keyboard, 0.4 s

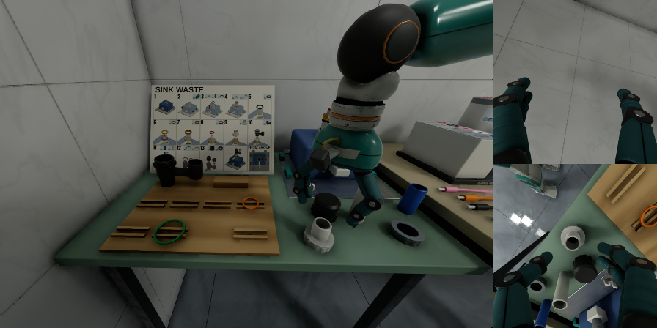R 147 208 227, 1 100 1, -68 0 73, 67, tips 0 -43 146, 12 41 147, -12 42 147. L -145 -619 117, -77 10 63, 20 97 10, 126, tips 0 75 145, 12 -74 147, -12 -74 147. Base. Head -27 29. Camera 283, 0 48 88, 100 0 0

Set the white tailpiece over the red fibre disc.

R> a2 f3 s4
